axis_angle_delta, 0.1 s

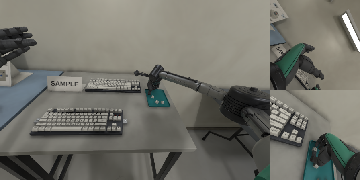R 657 -389 825, -2 0 -100, 82 -57 -2, 9, tips 17 30 106, 18 64 108, 7 43 74, -9 41 66, -22 39 59. L 577 100 1176, 32 -93 17, -94 -34 -6, 96, tips 15 12 123, 21 -106 124, 4 -106 125, -13 -107 122, -28 -104 102. Camera 174 -37 1247, 73 -37 -57, -39 -92 8

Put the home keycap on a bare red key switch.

right position: 0.0 0.0 0.0; gripper: 0.4; thumb: 0.0 0.4 0.0; index: 0.0 -0.5 0.0; middle: 0.0 0.0 0.0; ring: 0.0 0.0 0.0; little: 0.1 0.0 0.0
left position: 0.0 0.0 0.0
